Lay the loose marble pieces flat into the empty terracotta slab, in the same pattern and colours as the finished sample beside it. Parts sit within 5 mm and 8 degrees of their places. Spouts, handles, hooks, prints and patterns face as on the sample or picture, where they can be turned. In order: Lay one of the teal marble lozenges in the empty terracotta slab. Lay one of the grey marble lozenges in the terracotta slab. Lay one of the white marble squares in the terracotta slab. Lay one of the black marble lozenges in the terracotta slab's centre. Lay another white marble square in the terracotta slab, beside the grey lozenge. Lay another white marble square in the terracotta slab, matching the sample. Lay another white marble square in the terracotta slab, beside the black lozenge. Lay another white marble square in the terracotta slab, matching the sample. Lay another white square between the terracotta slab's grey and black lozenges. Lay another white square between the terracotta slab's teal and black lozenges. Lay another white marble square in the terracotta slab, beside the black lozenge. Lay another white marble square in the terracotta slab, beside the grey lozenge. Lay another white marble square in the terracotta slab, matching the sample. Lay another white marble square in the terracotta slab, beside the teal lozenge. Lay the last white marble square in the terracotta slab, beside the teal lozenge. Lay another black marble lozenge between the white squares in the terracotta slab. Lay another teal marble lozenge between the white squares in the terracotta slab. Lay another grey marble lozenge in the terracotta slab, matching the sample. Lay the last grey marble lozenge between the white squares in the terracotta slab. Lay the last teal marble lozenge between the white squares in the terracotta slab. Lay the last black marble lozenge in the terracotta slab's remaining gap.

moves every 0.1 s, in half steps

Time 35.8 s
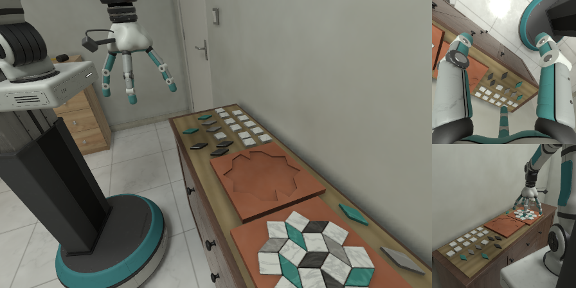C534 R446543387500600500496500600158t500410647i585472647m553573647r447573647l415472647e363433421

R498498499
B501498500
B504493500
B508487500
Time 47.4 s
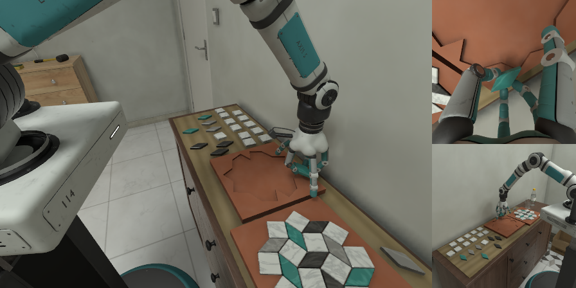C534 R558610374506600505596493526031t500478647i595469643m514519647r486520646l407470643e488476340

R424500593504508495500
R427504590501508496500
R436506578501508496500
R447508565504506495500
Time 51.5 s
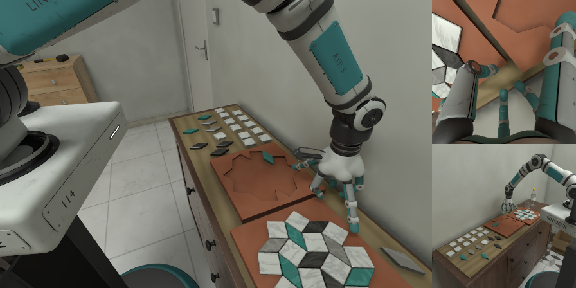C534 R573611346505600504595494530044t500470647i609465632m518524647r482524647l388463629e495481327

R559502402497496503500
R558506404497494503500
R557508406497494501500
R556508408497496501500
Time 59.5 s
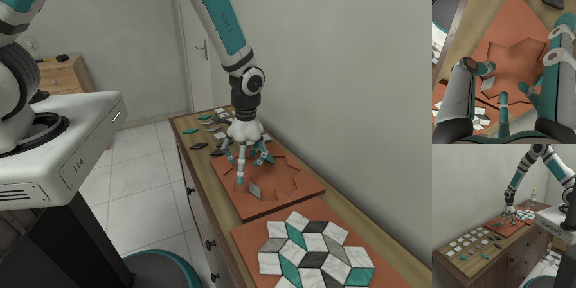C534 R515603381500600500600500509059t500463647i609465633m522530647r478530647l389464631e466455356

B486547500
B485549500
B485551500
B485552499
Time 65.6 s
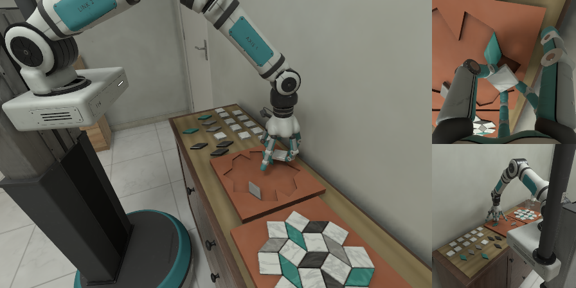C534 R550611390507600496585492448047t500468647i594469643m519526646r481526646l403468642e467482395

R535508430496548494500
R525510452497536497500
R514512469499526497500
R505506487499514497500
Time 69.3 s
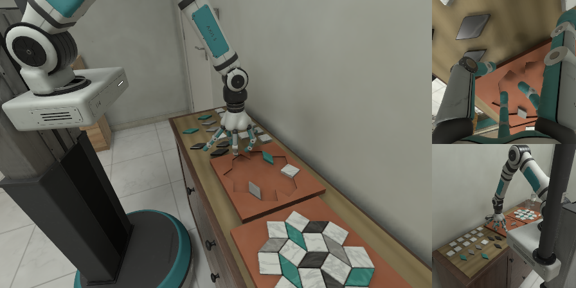C534 R512612406502600497546496411058t500463646i611464631m522530647r478530646l389464631e456463403

R418504546506516502500
R433508536504514501500
R452514525503512503500
R470516516504508501500
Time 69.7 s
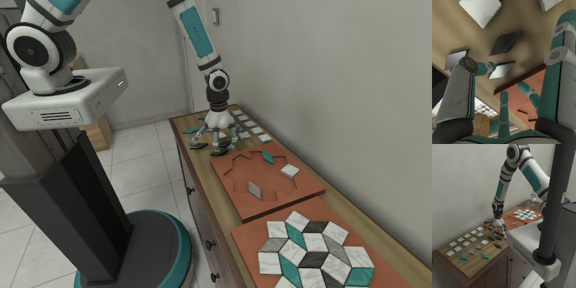C534 R496614416500600499534499406058t500463646i611464631m522530647r478530646l389464631e452460408

R485510507502504501500
R494502500
hold
hold
R501502498t500501500i502499498m499499500r500499500
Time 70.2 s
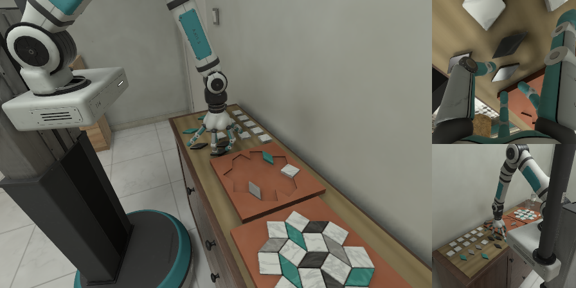C534 R495615416500600500534500406058t500463646i611464631m522530647r478530646l389464631e453460408

R501506498500502500500t500504500m497496500r502496500
R501508498
R499508497t500504500m497496500r503497500
R498506499t500504500m497496500r503497500
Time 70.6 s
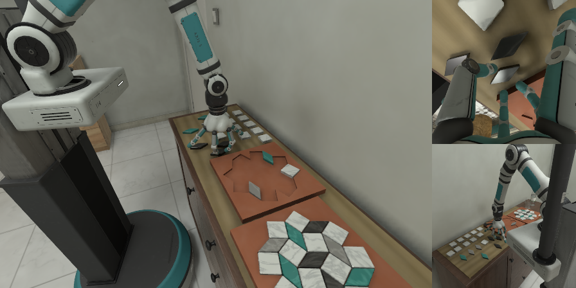C534 R495618416500600500533500406048t500468646i612464630m519526647r481526646l389464631e454462409

R498508499t500504500m497496500r503497500
R499520497t500504500m497496500r502496500
R499532497t500504500m497496500r502496500
R498522499t500504500m497496500r503496500
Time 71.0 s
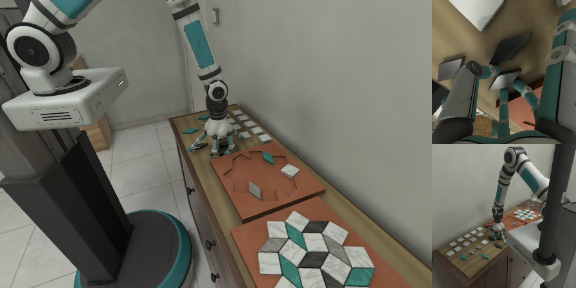C534 R496623416500600500533500406037t500473646i612464630m515521646r483522646l389464631e457466409

Rt500504500m497496500r503496500
Rt500504500m497496500r503496500
Rt500504500m497496500r503496500
R496502499502500501500t500499500m500499500r501500500
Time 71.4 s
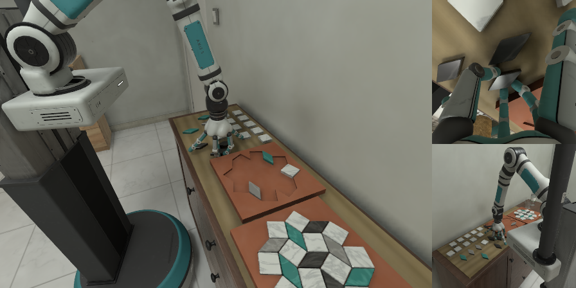C534 R496622416500600500533499406031t500476647i612464630m513519647r486519647l389464631e457466409

Rt500503498i500500499m498497498r502498498l499500499
Rt500505497i497501503m497496497r503496497l502501502
R498500499i495502505l505502504
R498494499i495502504m498497499r502497499l506502505
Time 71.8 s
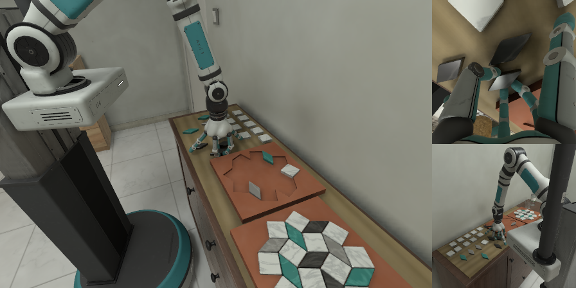C534 R495623417500600500533500406030t500476646i607465635m513518646r486519646l393465634e457466409

R499484497i495502504l505502504
R502472494500496500500i496501503l506502505
R504466489500488500500i495501503l506502504
R513464482500476500500l503501502
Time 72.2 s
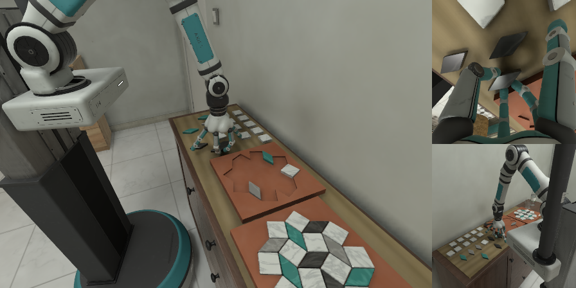C534 R497617415500600500539500408030t500476646i601467639m513518646r486519646l400467640e454462408

R523466473500464500500i497501502r502496498
R533472463500454500500i496502503l502501501
R541478456500448500500
R545482451500444500500m498496498l503501502
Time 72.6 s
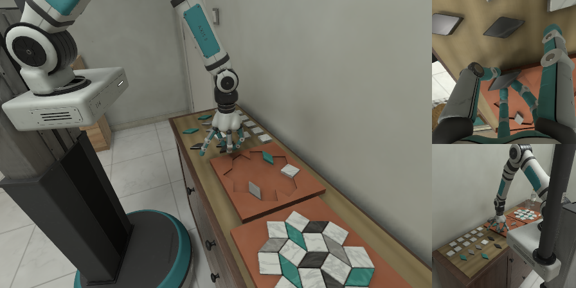C534 R505611407500600500570500428030t500476646i597469642m513518646r486519646l402468641e453460403

R545488449500444500500i499500500l504501502
R547492449500444500500
R547496449500444500500
R548498448500444500500i498501501l502501501
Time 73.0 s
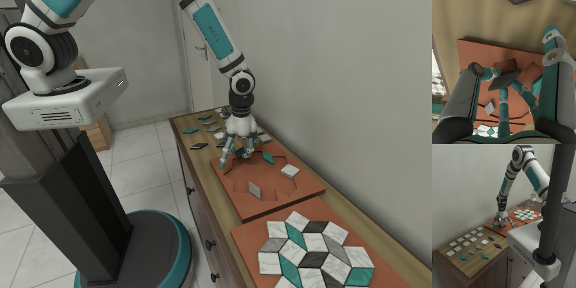C534 R515610395499600500593501464030t500476646i596469642m513518646r486519646l406469643e456464396

R548500448501444498500
R547502449501444498500
R544504453500444500500
R537506459498444499500
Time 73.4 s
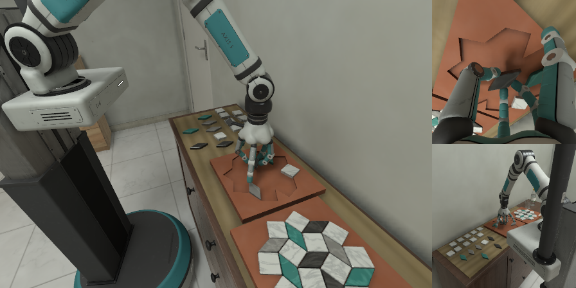C534 R526611385499600501600501507030t500476646i594470643m513518646r486519646l407470643e460470390

R531508465499450497500
R520512476501460498500
R513512483500472500500
R505506491498486499500
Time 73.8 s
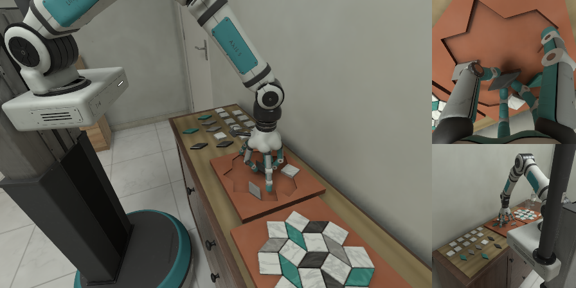C534 R531614380500600500594500533030t500476646i594470643m513518646r486519646l407470643e463475387

hold
hold
hold
R499502502
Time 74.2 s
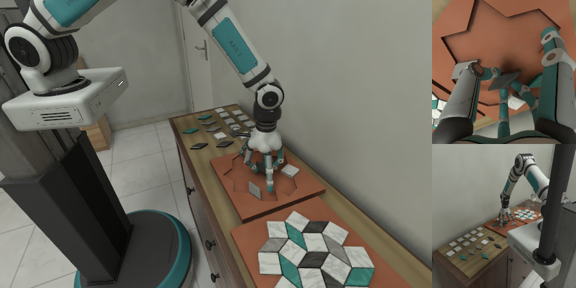C534 R530614380500600500594500534030t500476646i594470643m513518646r486519646l407470643e463475387

R499506504t500504499m499497499r501497499l499499499
R499514502t500503499i502499499l498499499
R500518500i503499498m499498499r500498499l496499498
R498514499i503499498l496499498
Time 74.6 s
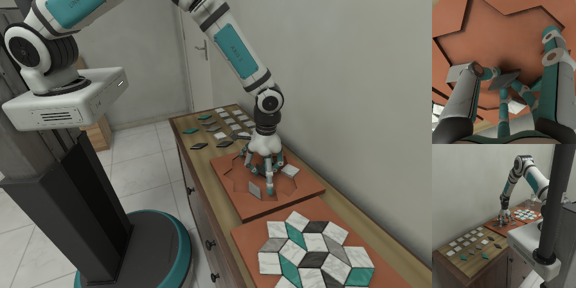C534 R531618380500600500594500534030t500476646i596469642m513518646r486519646l404469642e464477387

R498508499i503499498l497499498
R498504499i503499498l497499498
Ri503499498
hold
Ri502499499m500498499l498499499
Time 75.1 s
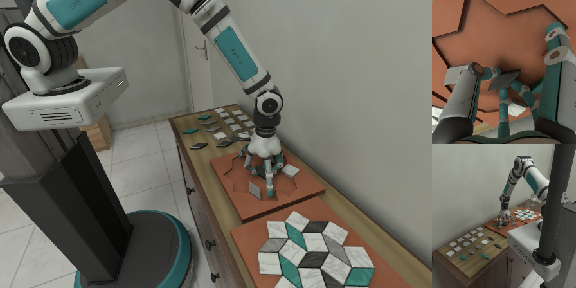C534 R531619380500600500594500534030t500476646i600468639m513518646r486519646l401468640e465478387

Rt500502499r501499499
R498498499t500501500i499500500m500499500r500499500l501500500
R498500499t500499500m500501500r499500500
Rr499501500
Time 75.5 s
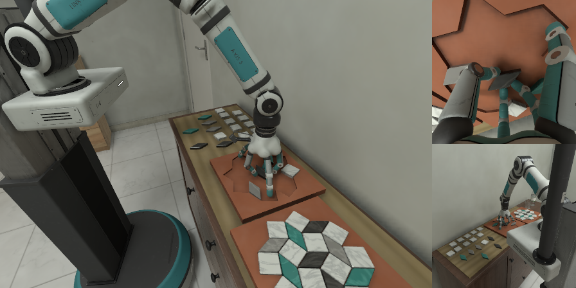C534 R531619380500600500594500534032t500475647i599468639m513519646r485519646l401468640e465478387

R498496499t500499500m501501500
R498486499502500501500t500499500m501501500r499501500
R498474499t500497500m502503500r498503500
R500468506t500493500i505499497m505507500r496506500l495499497
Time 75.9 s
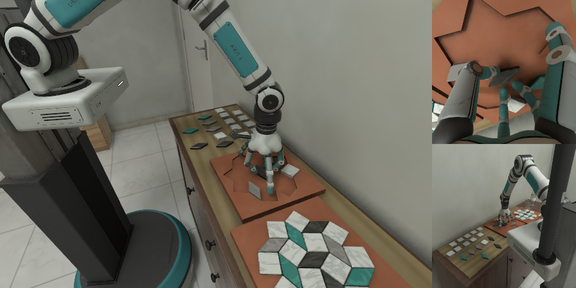C534 R531615380500600500594500534037t500472647i599468639m515521646r484521646l401468639e464477387

R502468518t500490500i509497494m507509500r495508500l493498495
R507478537498500499500t500492500i510497493m506508500r495508500l492497494
R513490556t500495500i508497494l493497495
R519496580i505498496l495498496
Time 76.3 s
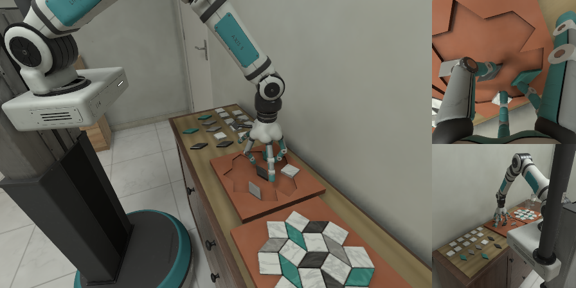C534 R533612391500600500594500534057t500463647i610464631m521529646r478529646l392464633e463474392

R523498597i503499497l495499496
R525502608498498499500l496499497
R526506611
R524508610i501500499
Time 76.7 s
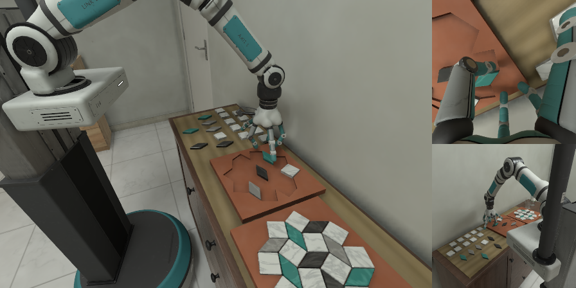C534 R540613415500600498594500534058t500463647i612464630m522530646r478530646l387463629e465479405

R526508606500500500500
R523512592
R516516575
R510518553
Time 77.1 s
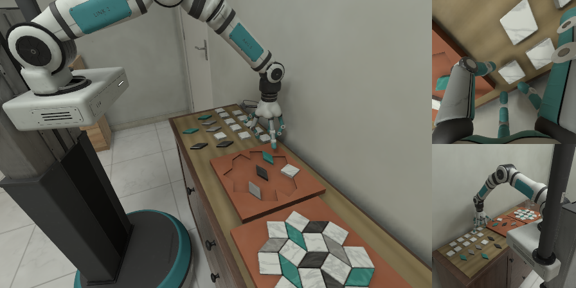C534 R544616434500600498594501534058t500463647i612464629m522530646r478530646l387463629e467488415

R507516533501498498500
R503510514
R501502503500500500500
hold
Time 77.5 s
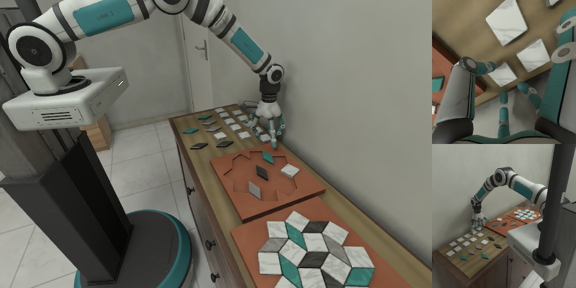C534 R546618438500600497594501535058t500463647i612464629m522530646r478530646l387463629e468492418

hold
R497514497t500502500m499499500
R497530497t500505500m497496500r502497500
R499522497
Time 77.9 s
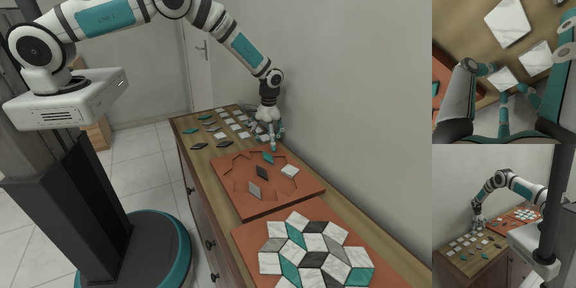C534 R546622437500600497594501535053t500466647i612464629m520527646r479529646l387463629e469495418

R499504497t500505500m497496500r502497500
Rt500501500m497497501r502497501
Rt500499500m500501501r502497501
Rm500501500r503496500
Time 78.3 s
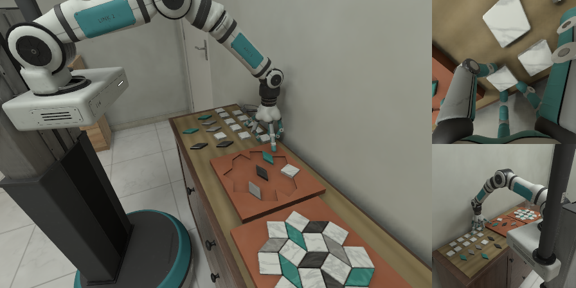C534 R546622437500600498594500535050t500466647i612464629m520526647r481526647l387463629e469495418

Rr502498500
Rt500505498i499500501m497497499r502498499l501500501
Rt500508497i496501503m495495498r502497498l504501504
R496496499i494502505l507502506
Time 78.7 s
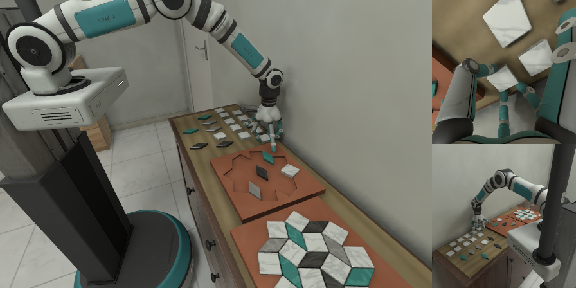C534 R546622437500600498594501535047t500468646i610464631m519526646r482525647l389464631e469495418

R497486497t500506498i494502505m497496499r502496498l507502506
R495472492500496500500i494502504m499495499l506502505
R491464484500492500500i494502504l506502505
R483462466500484500500i495502504l506502504
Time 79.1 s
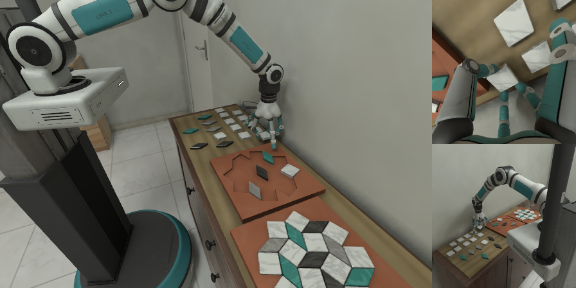C534 R544617435500600497592501539047t500468646i603467636m518525646r482525646l396466637e468491417

R475464448499474502500
R468470428499466504500i496501503r501495499
R460476414499462504500i495502503l504501502
R455482406499460504500i494502504l505502503
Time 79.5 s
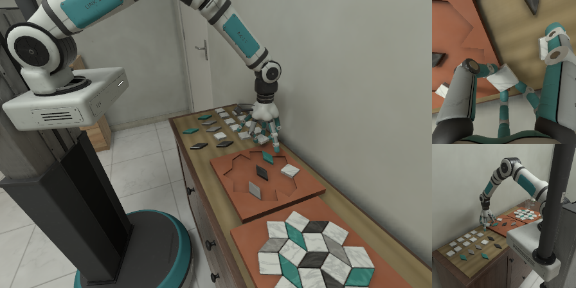C534 R537611418499600496578503562047t500468646i598468640m518525646r482525647l402468640e465479410

R452488402498460506500
R450492400498460506500i496501502l504501502
R453494399497460503500
R452498400497460503500
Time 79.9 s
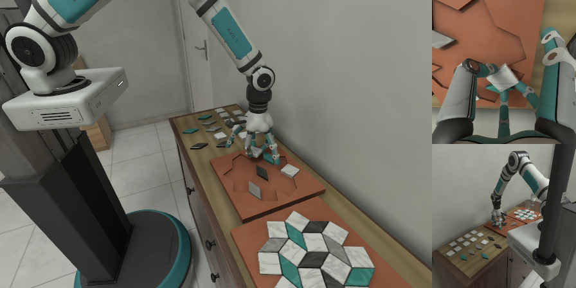C534 R526610396498600494555506583047t500468646i593470643m518525646r482525647l406469643e461471399

R452500400497458503500
R452502402497458503500
R455504406497460503500
R460508419495462502500m500495499r500495499
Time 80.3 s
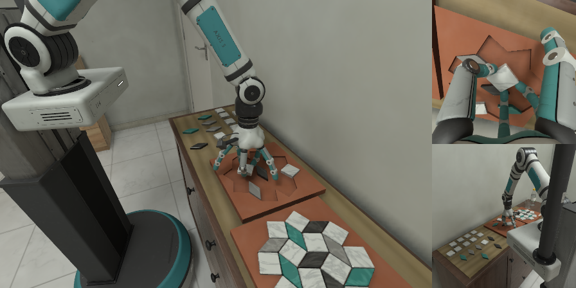C534 R516611375498600491526509596047t500467646i593470643m518525646r482525647l407469643e458466388

R467510434496464500500
R477510455497472501500
R484512470497480501500
R493508485
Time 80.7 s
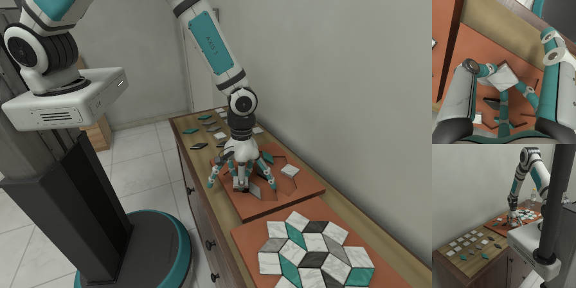C534 R511614366499599489507511599047t500467646i593470643m519525646r482525647l407469643e457466383

R497500497498498499500
hold
hold
hold
hold
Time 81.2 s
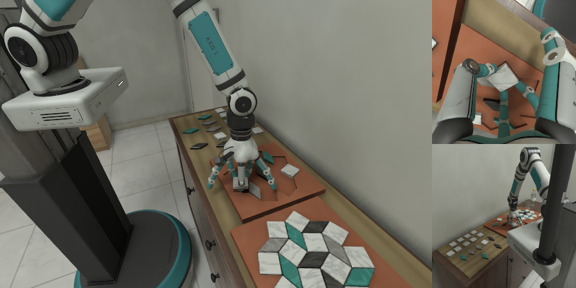C534 R511614366499599489507511599047t500467646i593470643m519525646r482525647l407469643e457466383

R502502501t500505499i501500500m500496499r499496499
R504506501i502499499l498500499
R501510503t500505499i503499499l497499499
R497514501i503499498m501497499r499497499l496499498
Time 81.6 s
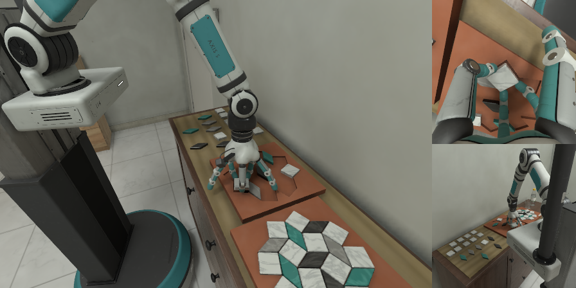C534 R512616366499599489507511599047t500467647i596469642m519525646r482524647l404469642e458468383

R498512499t500505498i503499498l497499498
R499506497i503499498l497499498
R498502499i503499498
Rl498499499
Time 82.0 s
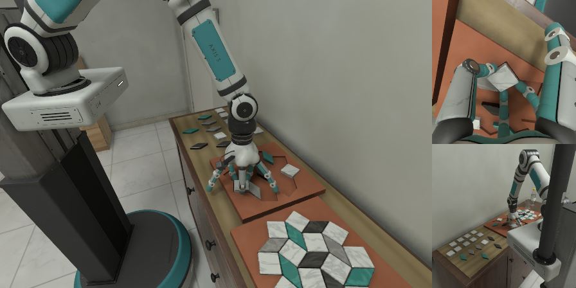C534 R512618366499599489507511599047t500467647i599468640m519525646r481525647l401468640e459469383

R498498499500498500500i502499499l498500499
hold
Rl499500499
Rt500503499m500498500r500498500
R498500499t500501500m500499500r500499500
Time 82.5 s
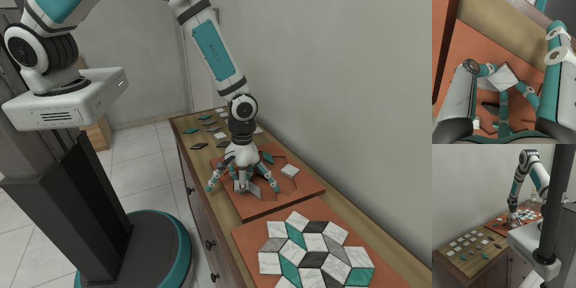C534 R512618366499599489506511599047t500467647i601467639m519525646r481525647l399468639e459469383

Rt500499500m501500500r499500500l500500501
Rm501500500r499500500
R498496499t500499500m501501500r499501500l501500501
R498486499r499502500l500500499
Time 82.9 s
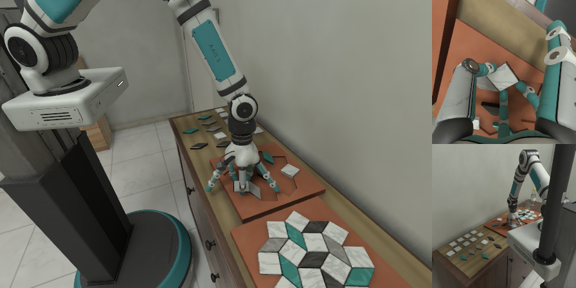C534 R512618366499599489506511599049t500465647i601467639m519526647r481525647l399467639e459469383

R497476501t500497500i504499497m502503500r497504500l496499497
R497470507500502500500i508498494m502504500r497504500l492497493
R495470518502506501500i509497493l492497494
R496482539503510499500i508498494r499502500
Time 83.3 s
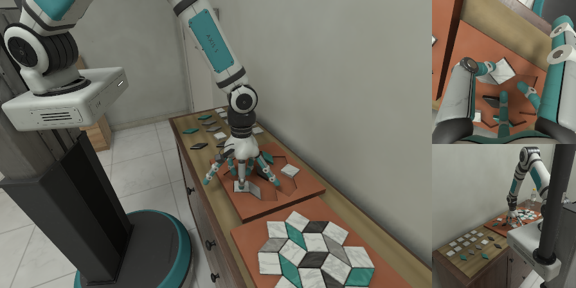C534 R512612368499599489508511599057t500463647i607465634m521529647r478529647l396466637e456465384

R492494561503516499500i505498496l490497491
R489498586502520501500l493498494
R488498605502524501500i501500499l496499497
R486498616503524499500l496499496
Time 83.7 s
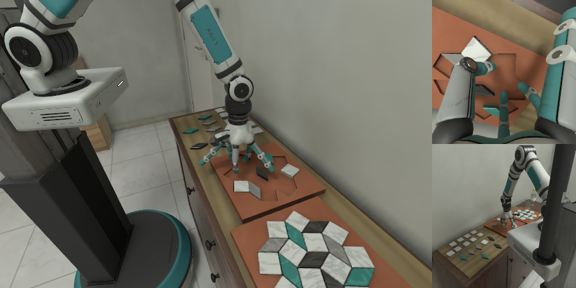C534 R510612387498600491523510597058t500463647i612463630m522530647r478530647l389464631e456464394

R484498620503524499500i501500499l498499498
R485498623504524500500i502499498
R486498621504524500500
R486498621504526500500
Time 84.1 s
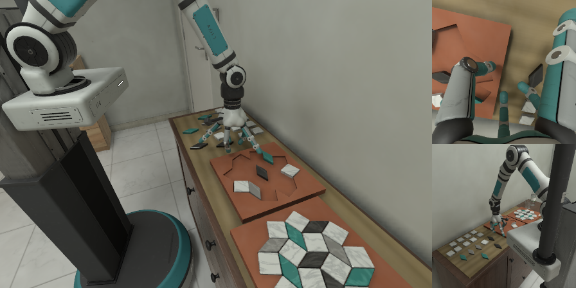C534 R507612414497600493541508591058t500463647i612464630m522530647r478530647l387463629e455463409

R486498621504526500500i501500499
R486498621503524499500
R486498621503524497500
R486498621505524498500
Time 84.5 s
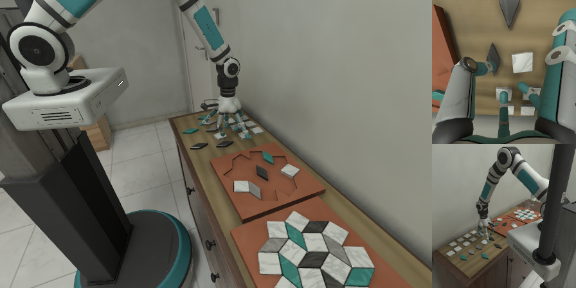C534 R504612442497600495558506581058t500463647i612464630m522530647r478530647l387463629e452465423

R486498621505524498500i502499498
R486498621503524499500
R486498621503524499500
R486502621505524498500i500500499
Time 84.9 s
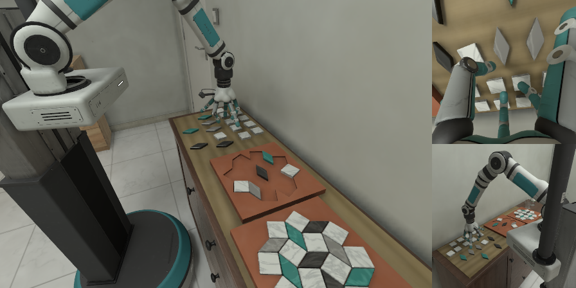C534 R502612470497600497572504569058t500463647i613463629m522530647r478530647l387463629e449470437

R484504620503524497500
R485506618503524497500
R487508613503524497500
R488512598503524499500i500500501
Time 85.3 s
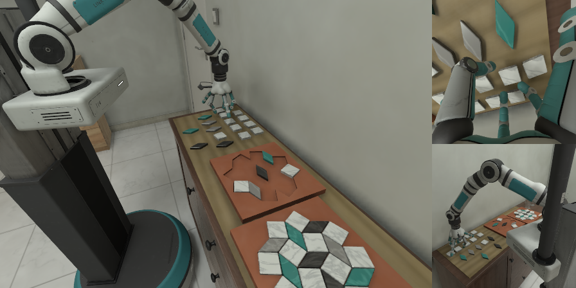C534 R499614497499600499584502554058t500463647i612464629m522530647r478530647l387463629e445479449

R490516582503522499500
R492518555503518497500i500500501
R493516534503512497500
R496508516503506499500
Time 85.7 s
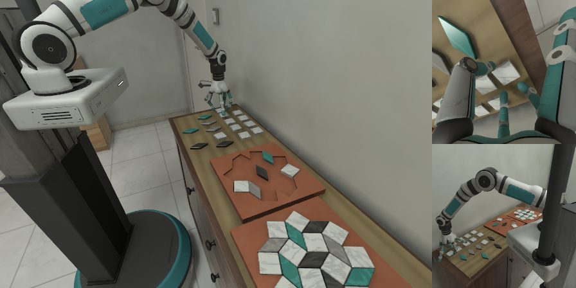C534 R498618511500600500591500542058t500463647i612464630m522530647r478530647l387463629e444487456

Ri501500499
hold
hold
R499498497i502499498
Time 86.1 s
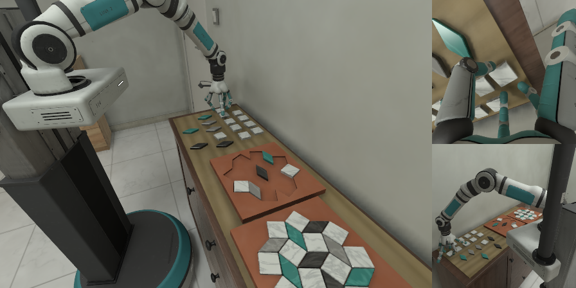C534 R498618512500600500591500541058t500463647i611464631m522530647r478530647l387463629e444488456

hold
R499508497500498500500t500505500m498497500r503497500
R501524498500496500500t500506500m497496500r503496500
R500526500t500506500m497496500r503496500
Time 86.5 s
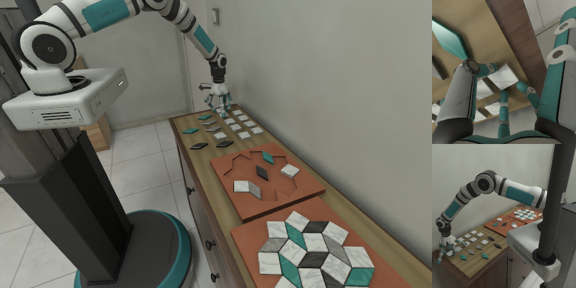C534 R498622511500600500590500543051t500467647i613463629m520527647r480527647l387463629e445490456

R498514499t500506500m497496500r503495500
Rt500502499m500499500r501499500
Rt500505497i499501501m498497498r502497498l501500501
Rt500507497i495502504m497496498r503496498l504502504
